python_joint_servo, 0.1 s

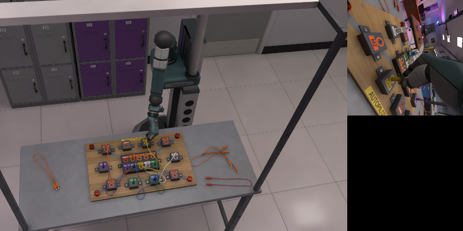R joints -67 41 127 -36 -41, 273 467 80, 48 11 -87, -15 99 4, 0, tips 15 39 125, 16 54 126, 7 43 67. Torso joints 744. Base. Camera 620 1687 1846, -24 -59 -77, -96 25 10
arm.servo_j([-1.163, 0.707, 2.215, -0.620, -0.724])
arm.gripper.move(0.000)
arm.move_thumb(0.015, 0.039, 0.125)
arm.move_index(0.016, 0.054, 0.126)
arm.move_middle(0.007, 0.043, 0.067)
torso.move(0.744)
base.move(0.000, 0.000, 0.000)

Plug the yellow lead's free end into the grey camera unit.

arm.servo_j([-1.160, 0.723, 2.207, -0.628, -0.726])
arm.move_thumb(0.017, 0.060, 0.117)
arm.move_index(0.020, 0.033, 0.117)
arm.move_middle(0.007, 0.043, 0.064)
